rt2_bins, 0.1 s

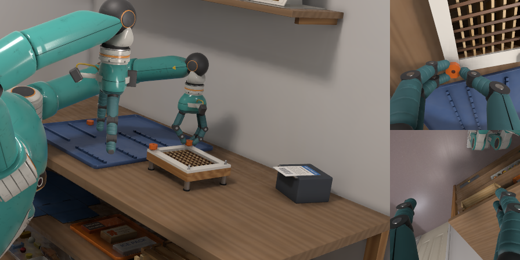R 292 -328 270, 0 0 -100, 0 100 0, 126, tips 0 -75 146, 12 74 147, -12 74 147. L 596 300 81, 0 0 -100, -98 -19 0, 14, tips 0 15 144, 12 -16 146, -12 -15 146. Base. Camera 177 -1576 637, 22 94 -26, 97 -20 11

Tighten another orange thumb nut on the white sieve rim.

0 128 128 128 128 128 128 0 128 128 128 128 128 128 128 128 128 128 128 128 128 128 128 254 128 128 128 128 128 128 128 127 129 128 128 128
